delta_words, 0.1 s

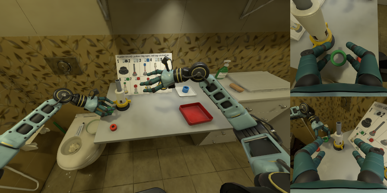R 13 262 405, -86 41 31, 34 0 94, 74, tips 19 -46 131, 19 45 131, -19 46 131, -19 -46 131. L -202 424 379, 72 64 28, 36 0 -93, 35, tips 19 25 132, 19 -26 131, -19 -28 132, -19 27 131. Base. Head -11 41. Camera 1323, 0 66 75, 100 0 0

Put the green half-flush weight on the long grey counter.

R right 0 open 1t500500500i500500500m500500500r500500500 L left 1 down 41 near 2 tipaway 0 open 1t500500500i500500500m500511497r500489498 B500500500
